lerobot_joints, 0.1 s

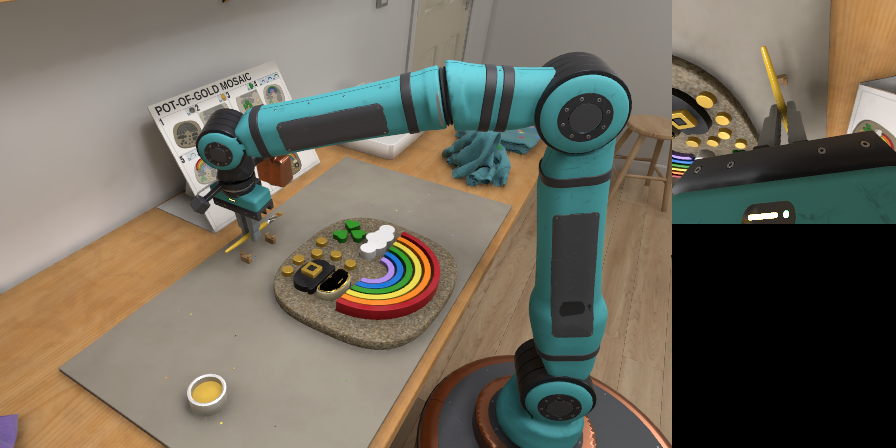R joints -39 7 99 -10 77 114, 587 377 68, 5 -17 -98, 95 30 -1, 10. Camera -124 783 645, 61 -55 -57, -65 -76 2
{"j1.pos": -38.9, "j2.pos": 7.2, "j3.pos": 99.4, "j4.pos": -9.8, "j5.pos": 77.5, "j6.pos": 113.7, "grip.pos": 9}

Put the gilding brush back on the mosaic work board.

{"j1.pos": -39.0, "j2.pos": 7.5, "j3.pos": 100.7, "j4.pos": -9.9, "j5.pos": 75.5, "j6.pos": 113.9, "grip.pos": 6}
